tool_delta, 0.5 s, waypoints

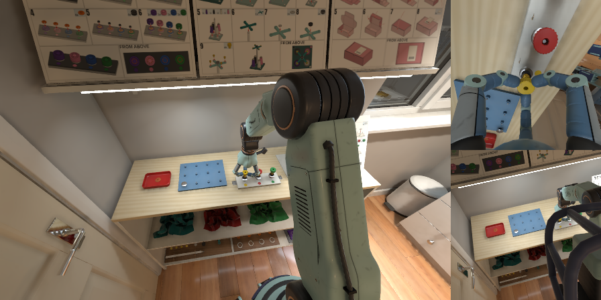R 96 600 496, -1 100 1, -7 1 -100, 23, tips 0 -19 132, 17 9 132, -17 10 132. Base. Head -25 42. Camera 666, 0 67 74, 100 0 0

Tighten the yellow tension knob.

R500500499500500588484t500504497i492496495m508496495 B500500500
